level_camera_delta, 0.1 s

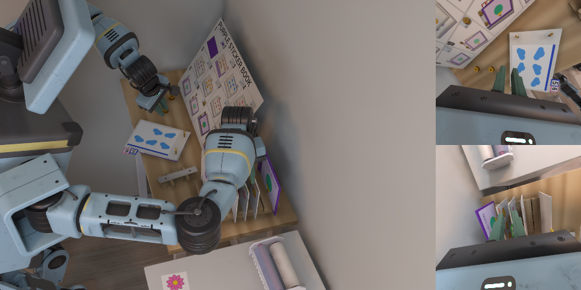R 124 1157 945, 18 98 -10, -96 15 -24, 17. L -126 1225 1278, 24 94 23, -51 33 -79, 13. Base. Camera 2154, 3 73 68, 100 -4 0

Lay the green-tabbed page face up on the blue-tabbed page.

R502525497497500512500 L500500500 B500500500
